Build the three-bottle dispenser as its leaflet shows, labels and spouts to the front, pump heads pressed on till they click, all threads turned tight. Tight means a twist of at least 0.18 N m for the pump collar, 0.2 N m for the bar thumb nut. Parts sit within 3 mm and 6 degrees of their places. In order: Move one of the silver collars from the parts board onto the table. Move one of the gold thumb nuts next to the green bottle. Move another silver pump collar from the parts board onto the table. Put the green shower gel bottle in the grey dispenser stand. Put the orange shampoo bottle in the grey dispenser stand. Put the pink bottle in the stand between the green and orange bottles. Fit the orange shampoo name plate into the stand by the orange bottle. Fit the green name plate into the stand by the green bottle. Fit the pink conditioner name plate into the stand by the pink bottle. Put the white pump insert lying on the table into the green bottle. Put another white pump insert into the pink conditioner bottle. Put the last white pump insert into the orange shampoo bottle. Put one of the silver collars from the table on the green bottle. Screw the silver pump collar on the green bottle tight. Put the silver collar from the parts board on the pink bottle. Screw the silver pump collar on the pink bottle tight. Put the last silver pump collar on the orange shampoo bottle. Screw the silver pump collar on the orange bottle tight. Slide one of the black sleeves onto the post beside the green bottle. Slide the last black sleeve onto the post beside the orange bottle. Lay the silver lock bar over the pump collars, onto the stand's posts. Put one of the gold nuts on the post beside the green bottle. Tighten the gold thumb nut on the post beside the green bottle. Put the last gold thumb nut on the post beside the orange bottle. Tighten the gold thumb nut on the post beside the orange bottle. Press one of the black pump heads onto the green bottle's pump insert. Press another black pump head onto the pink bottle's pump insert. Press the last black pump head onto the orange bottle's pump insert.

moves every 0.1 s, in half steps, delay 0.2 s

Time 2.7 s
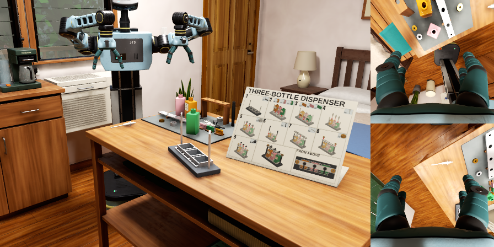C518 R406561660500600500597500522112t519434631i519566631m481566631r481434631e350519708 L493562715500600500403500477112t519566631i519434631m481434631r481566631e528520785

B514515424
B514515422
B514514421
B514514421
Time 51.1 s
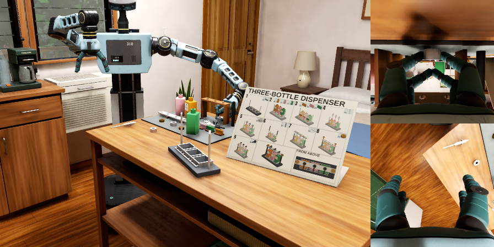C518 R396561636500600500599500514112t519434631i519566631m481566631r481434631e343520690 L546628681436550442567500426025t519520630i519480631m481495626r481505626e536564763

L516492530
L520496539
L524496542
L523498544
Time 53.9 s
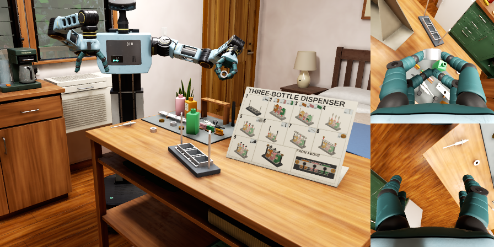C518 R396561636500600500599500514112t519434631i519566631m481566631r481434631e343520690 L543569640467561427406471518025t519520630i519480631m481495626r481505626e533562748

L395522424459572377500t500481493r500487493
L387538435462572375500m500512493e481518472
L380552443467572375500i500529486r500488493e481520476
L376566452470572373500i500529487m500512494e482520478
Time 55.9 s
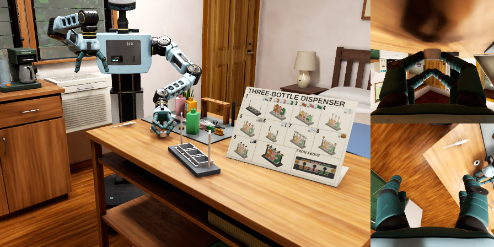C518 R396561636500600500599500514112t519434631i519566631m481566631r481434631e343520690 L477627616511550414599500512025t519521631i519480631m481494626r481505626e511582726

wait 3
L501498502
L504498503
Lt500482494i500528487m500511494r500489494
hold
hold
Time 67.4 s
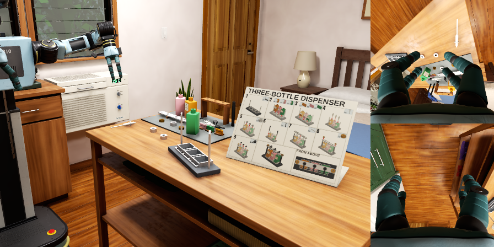C518 R346561526500600500574500567112t519434631i519566631m481566631r481434631e273520540 L422570646523594474484530594044t519530631i519470631m481470631r481530631e377537727

B557487500
B557486500
B557486500
B555486500
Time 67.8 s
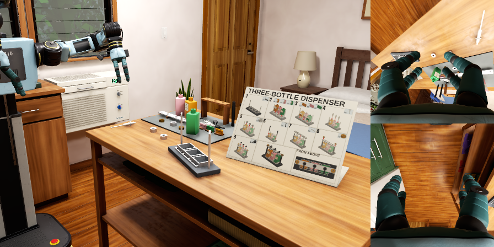C518 R359561505500600500574500568112t519434631i519566631m481566631r481434631e284520519 L434570625523594474484530594044t519530631i519470631m481470631r481530631e389537706

B553487500
B550488501
B546489501
B541490500
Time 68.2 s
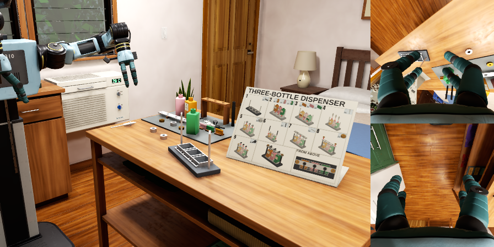C518 R371561483500600500574500568112t519434631i519566631m481566631r481434631e296520497 L446570603523594474484530594044t519530631i519470631m481470631r481530631e400537685

B536491500
B530493500
B523495500
B515496500
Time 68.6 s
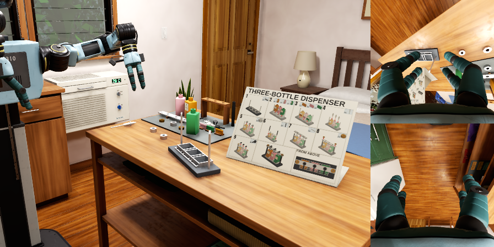C518 R380561466500600500574500568112t519434631i519566631m481566631r481434631e305520480 L455570587523594474484530594044t519530631i519470631m481470631r481530631e409537669

B508498500
B505502500
B511509500
B522517500
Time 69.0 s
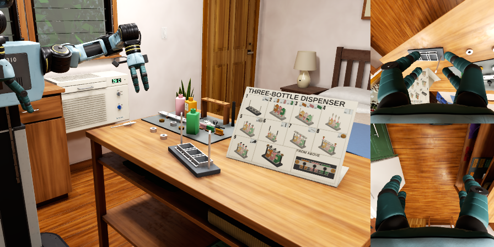C518 R384561460500600500574500568112t519434631i519566631m481566631r481434631e309520474 L459570580523594474484530594044t519530631i519470631m481470631r481530631e412537662

B532525500
B540532500
B546536500
B547536500
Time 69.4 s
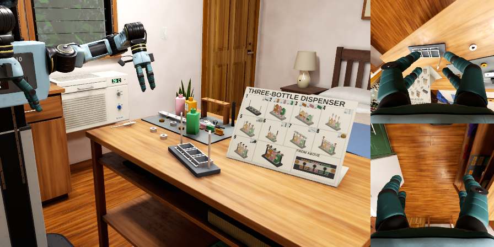C518 R393560459500600500574500568112t519434631i519566631m481566631r481434631e320520472 L468569579524593474484531594044t519530631i519470631m481470631r481530631e424537660

B544534500
B538530500
B530524500
B520516500
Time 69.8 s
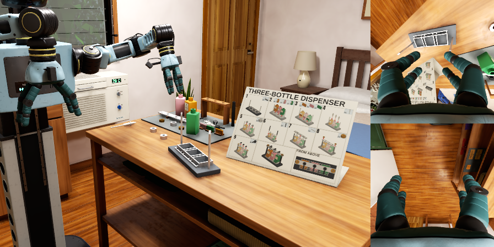C518 R420561454499600500574500568112t519434631i519566631m481566631r481434631e344520468 L495571575523594474483530594044t519530631i519470631m481470631r481530631e448537656

hold
hold
hold
hold
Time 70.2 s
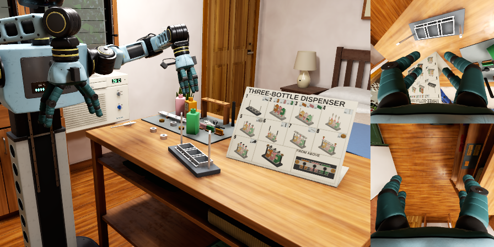C518 R431561452499600500574500568112t519434631i519566631m481566631r481434631e355520466 L506571573523594474483530594044t519530631i519470631m481470631r481530631e459537654

hold
hold
hold
hold
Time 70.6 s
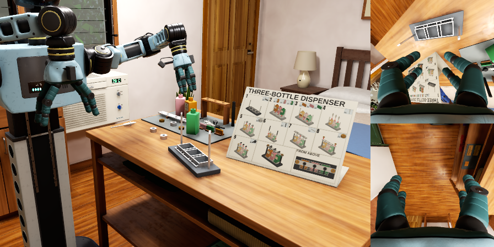C518 R429561453500600500574500568112t519434631i519566631m481566631r481434631e356520466 L505570573524594474484530594044t519530631i519470631m481470631r481530631e459537654

hold
L498508530498482510500t500512500i500488500m500488500r500512500
L506522564496464522500t500513500i500487500m500487500r500513500
L511538604496448531500m500488500
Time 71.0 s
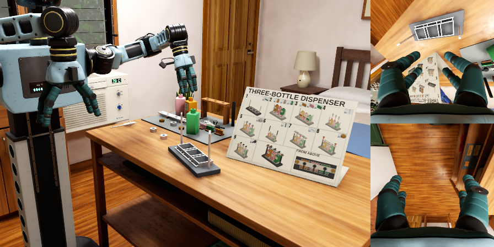C518 R430561453500600500574500568112t519434631i519566631m481566631r481434631e355520466 L505570573524594474484530594044t519530631i519470631m481470631r481530631e459537654

L513548633495442534500
L511552652497440533500
L511556661499442532500
L512558663502442530500
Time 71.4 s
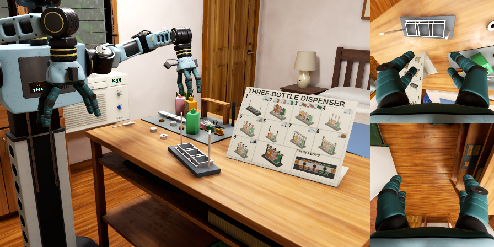C518 R430561453500600500574500568112t519434631i519566631m481566631r481434631e356520466 L507576586516596476459528587068t519542631i519458631m481458631r481542631e451533660

L514562662505442531500
L515566659507436535500
L513566651509432536500
L509556617508444529500
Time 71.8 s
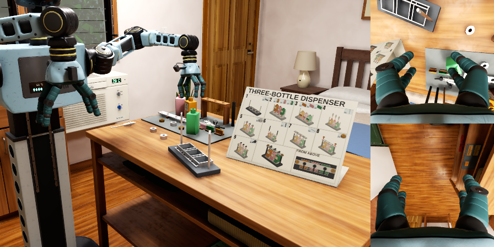C518 R430561453500600500574500568112t519434631i519566631m481566631r481434631e356520466 L509585612506598479429519568069t519543631i519457631m481457631r481543631e441529664

L504542577508460520500
L500526538507478510500
L497512515
L497504506503496501500
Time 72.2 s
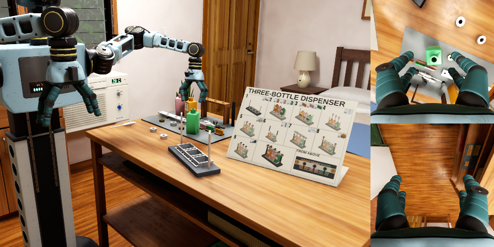C518 R430561453500600500574500568112t519434631i519566631m481566631r481434631e356520466 L511595632495598482409503542069t519543631i519457631m481457631r481543631e441528664

hold
hold
L497498499
R498500501
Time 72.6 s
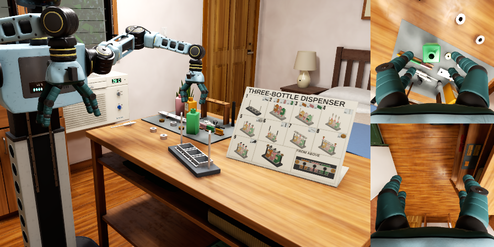C518 R430561452500600500574500568112t519434631i519566631m481566631r481434631e356520466 L511596634494598484408500538069t519543631i519457631m481457631r481543631e442528663

hold
hold
L496496497
hold
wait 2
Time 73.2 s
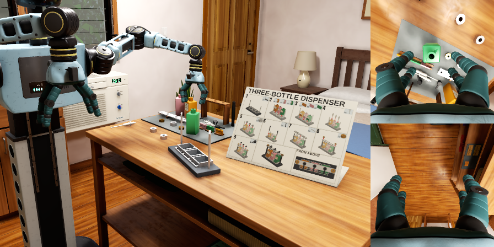C518 R430561453500600500574500568112t519434631i519566631m481566631r481434631e356520466 L511596634493598484408500538069t519543631i519457631m481457631r481543631e442528663

L497516499
L497536499
L499558498
L498570496
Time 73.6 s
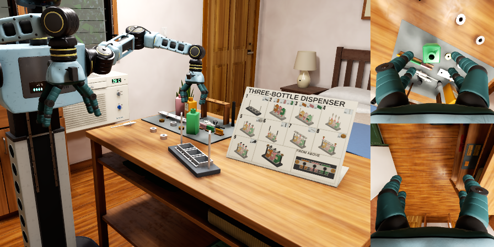C518 R430561453500600500574500568112t519434631i519566631m481566631r481434631e356520466 L511597634493598484408500538069t519543631i519457631m481457631r481543631e442528663

L497576495
L495574494
L495560496
L495540496
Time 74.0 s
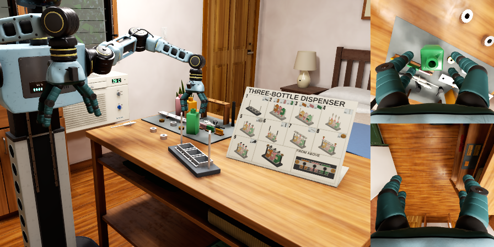C518 R430561453500600500574500568112t519434631i519566631m481566631r481434631e356520466 L511609633493598484408500538069t519543631i519457631m481457631r481543631e444530663

L496522497
hold
hold
hold
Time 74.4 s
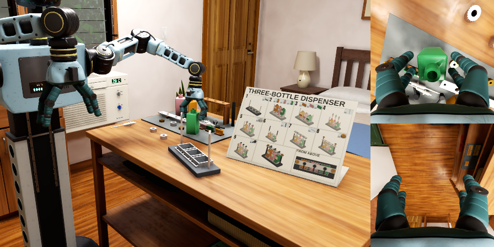C518 R430561453500600500574500568112t519434631i519566631m481566631r481434631e356520466 L511615632493598484408500538069t519543631i519457631m481457631r481543631e446532662

hold
hold
hold
L497498504
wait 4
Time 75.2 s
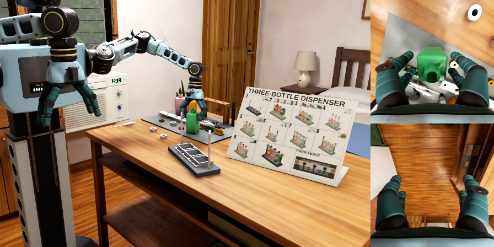C518 R430561453500600500574500568112t519434631i519566631m481566631r481434631e356520466 L511616633493598484408500538069t519543631i519457631m481457631r481543631e446532662

Lt500488500i500512500m500511500r500488500
hold
Lt500488500i500512500m500511500r500488500
Lt500495500i500505500m500505500r500495500
Lt500499500i500501500m500505500r500496500
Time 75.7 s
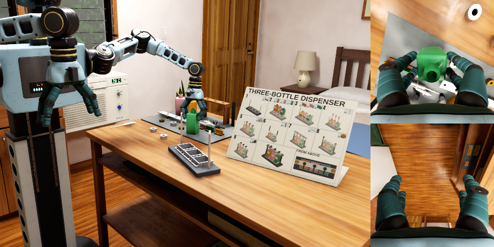C518 R430561453500600500574500568112t519434631i519566631m481566631r481434631e356520466 L511616633493598484408500538050t519533631i519466631m481465631r481534631e446532662

Lt500495499i500509499m500508499r500492499
Lt500485496i500523494m500522494r500478494
Lt500477493i500535487m500534488r500466488
Lt500477492i500536486m500535487r500466487
Lt500479494i500533488m500532489r500469489
Lt500481495i500531490m500530490r500471490
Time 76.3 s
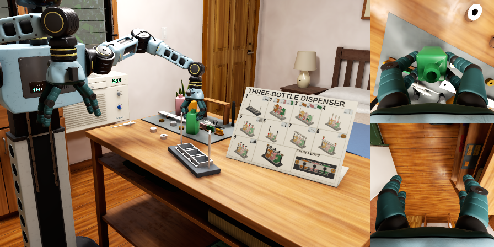C518 R430561453500600500574500568112t519434631i519566631m481566631r481434631e356520466 L511616633493598484408500538044t519529631i519469631m481469631r481529631e446532662

Lt500482495i500529490m500528490r500472490
Lt500483495i500528491m500527491r500474491
Lr500474492
Lt500483496i500527492m500526492r500475492
L497490499
L497474499t500484496i500526492
L499448485500496500500
L499420462502486499500m500525492
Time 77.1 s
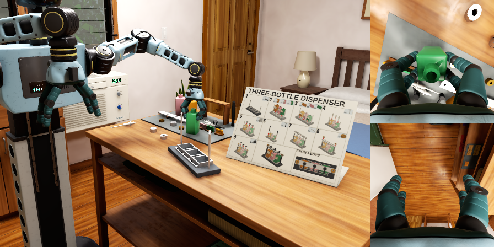C518 R430561453500600500574500568112t519434631i519566631m481566631r481434631e356520466 L511615633493598484408500538044t519529630i519469631m481469631r481529631e446532662

L501398436502478499500e497490499
L502386413502472499500e506494495
L504386394500468500500
L505390380500468500500
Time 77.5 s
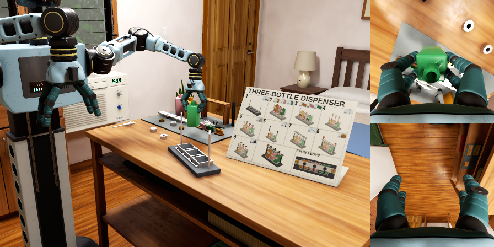C518 R430561453500600500574500568112t519434631i519566631m481566631r481434631e356520466 L511603626495599484405500531044t519529630i519469631m481469631r481529631e445529662

L505402371500468500500
L507416361500468500500
L507434352500468500500
L505454344498468501500
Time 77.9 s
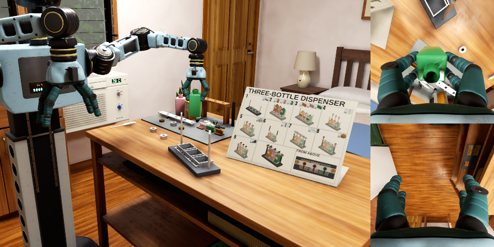C518 R430561453500600500574500568112t519434631i519566631m481566631r481434631e356520466 L513586608498599485401500514044t519529630i519469631m481469631r481529631e449530660

L507476339497468499500
L507498339497468499500
L508522341497468499500e590606386
L505544344497466499500e572594382
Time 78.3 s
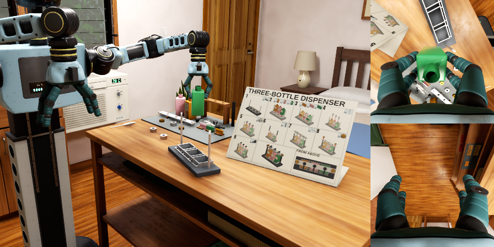C518 R430561453500600500574500568112t519434631i519566631m481566631r481434631e356520466 L514579583500599485400500497044t519529630i519469631m481469631r481529631e463538651

L504566351497466499500
L503584359499466498500
L502598373498466496500
L502606386498466496500
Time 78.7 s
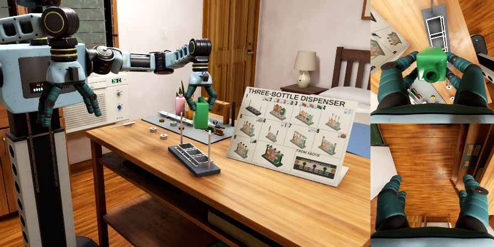C518 R430561453500600500574500568112t519434631i519566631m481566631r481434631e356520466 L516587559503599485402499479044t519529630i519469631m481469631r481529631e476554633

L500598412496472497500
L499574442496480497500
L498546470
hold
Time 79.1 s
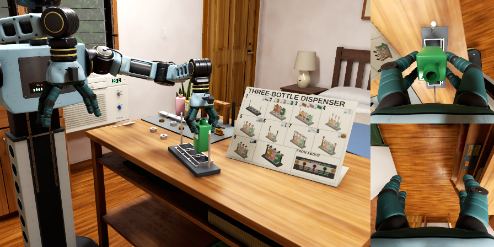C518 R430561452500600500574500568112t519434631i519566631m481566631r481434631e356520466 L517602542505599485407499462044t519529630i519469631m481469631r481529631e479563618

hold
hold
hold
hold
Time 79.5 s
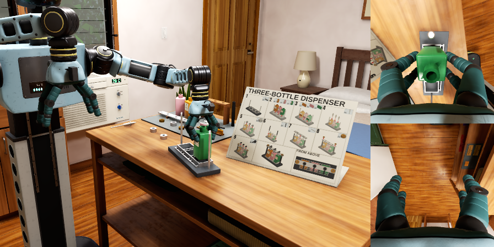C518 R430561453500600500574500568112t519434631i519566631m481566631r481434631e356520466 L517607540507599484409500459044t519529630i519469631m481469631r481529631e479566616

L496500500499500494500
L490500503495500487500
L485502506493502479500
L485504506494502480500
L488508504
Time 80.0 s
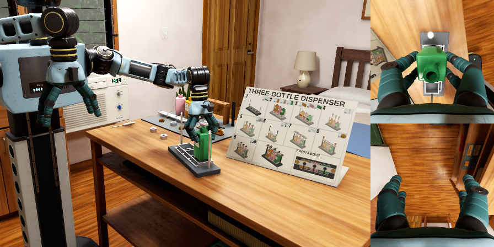C518 R430561453500600500574500568112t519434631i519566631m481566631r481434631e356520466 L517607540510598484409502459044t519529630i519469631m481469631r481529631e479566617

L490508503
L490506503
L492506502499500503500
L496506502501500506500
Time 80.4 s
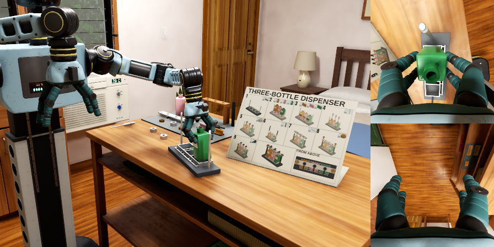C518 R430561453500600500574500568112t519434631i519566631m481566631r481434631e356520466 L516608540518597481409509460044t519529630i519469631m481469631r481529631e478566621

L502510499503500510500
L504512498506500511500
L504516495506500511500
L506520495506500511500i500527492m500527492
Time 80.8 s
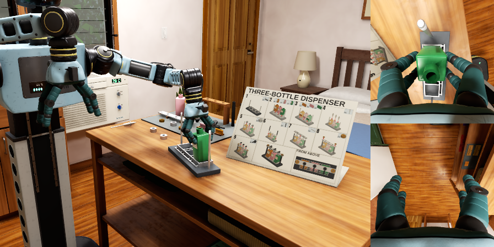C518 R430561453500600500574500568112t519434631i519566631m481566631r481434631e356520466 L515609541516597481409507460044t519529630i519469631m481469631r481529631e478566621

L497498499499500498500i500529491m500529491r500474492
hold
Lt500483496m500528491
hold
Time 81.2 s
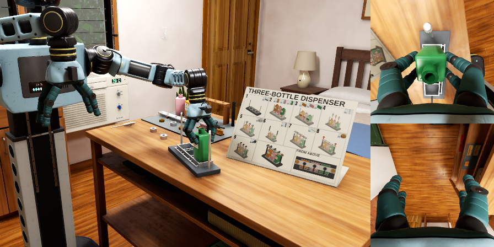C518 R430561453500600500574500568112t519434631i519566631m481566631r481434631e356520466 L516609541512598482409503459044t519528630i519468631m481468631r481528631e478566619

hold
hold
L498494501
L498490501
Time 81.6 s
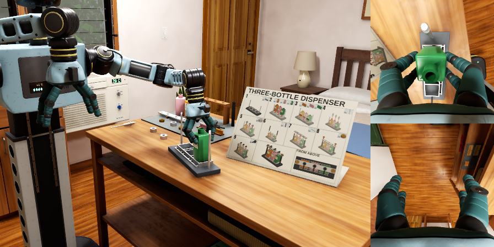C518 R430561453500600500574500568112t519434631i519566631m481566631r481434631e356520466 L516609540514597481409505460044t519528630i519468631m481468631r481529631e478566620

hold
hold
L496494500
hold
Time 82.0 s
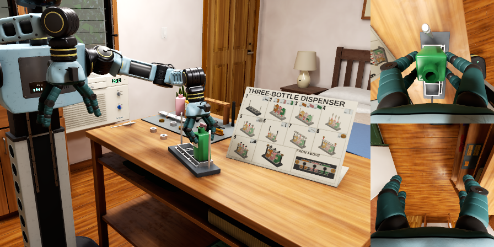C518 R430561453500600500574500568112t519434631i519566631m481566631r481434631e356520466 L516608540514597482409505460044t519528630i519468631m481469631r481529631e478566620

hold
hold
L504494498505500506500
L507490496508500512500
L506490495508500512500
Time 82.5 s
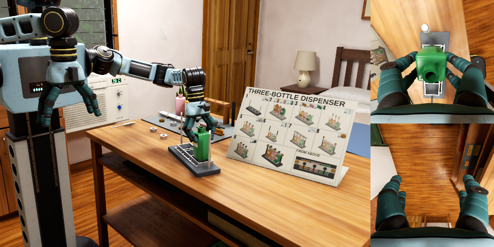C518 R430561453500600500574500568112t519434631i519566631m481566631r481434631e356520466 L516608540514597482409505460044t519528630i519468631m481469631r481529631e478566620

hold
hold
hold
hold
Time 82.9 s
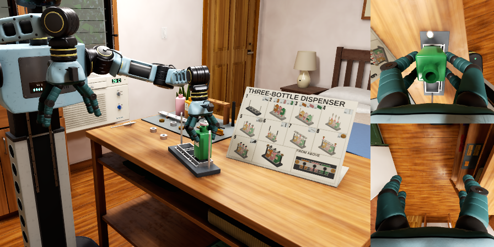C518 R430561453500600500574500568112t519434631i519566631m481566631r481434631e356520466 L517607540508599485408502460044t519528630i519468631m481469631r481529631e479566616

hold
hold
L492498502498500492500
L487500505493498483500
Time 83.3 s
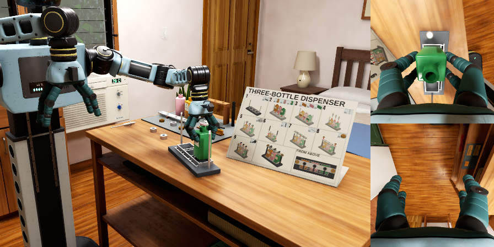C518 R430561453500600500574500568112t519434631i519566631m481566631r481434631e356520466 L517607540508599486408502460044t519528630i519468631m481469631r481529631e479566615

L483502507492498480500
L487506505
L490508503
L492508502
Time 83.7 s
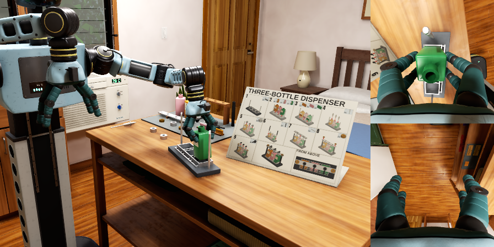C518 R430561453500600500574500568112t519434631i519566631m481566631r481434631e356520466 L516607540516597483409508459044t519528630i519468631m481469631r481529631e478566619

L490506503
L492506502502502504500
L498506501503502505500
L502508499503500510500
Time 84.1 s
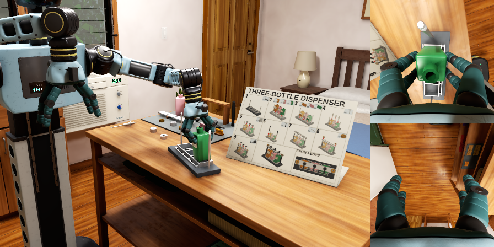C518 R430561453500600500574500568112t519434631i519566631m481566631r481434631e356520466 L515608540518597482409509459044t519528630i519468631m481469631r481529631e478566621

L504510498503500510500
L504512495503500510500
L504512495505500509500
L504512495505500509500
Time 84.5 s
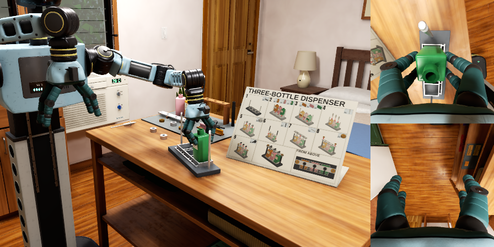C518 R430561453500600500574500568112t519434631i519566631m481566631r481434631e356520466 L516610540514598483409506459044t519528630i519468631m481468631r481529631e478567620

L504510498504500507500
L502512499
hold
L498504501501500502500
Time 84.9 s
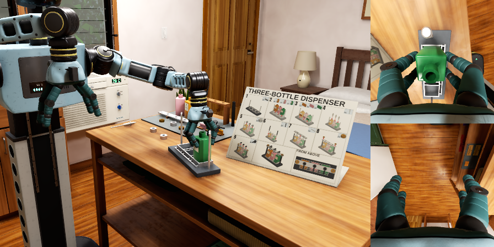C518 R430561453500600500574500568112t519434631i519566631m481566631r481434631e356520466 L517612540509599486409502459044t519528630i519468631m481469631r481529631e479568616

hold
hold
hold
Lt500486496i500524493m500524493r500478493
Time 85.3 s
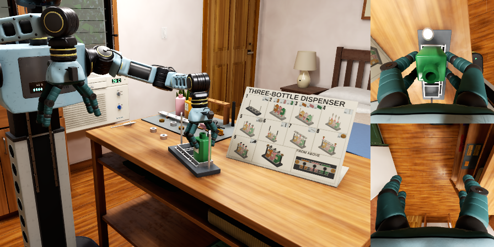C518 R430561453500600500574500568112t519434631i519566631m481566631r481434631e356520466 L517613540507599486409501459044t519528630i519468631m481469631r481529631e479568616

Lt500494499i500510498m500510498r500491498
Lt500501500i500499500m500499500r500501500
Lt500503500i500497500m500497500r500503500
Lt500504500i500496500m500496500r500504500
Lt500508500i500493500m500494500r500508500
L497500499i500495500m500495500
Li500498500m500498500r500505500
L497498499t500501501
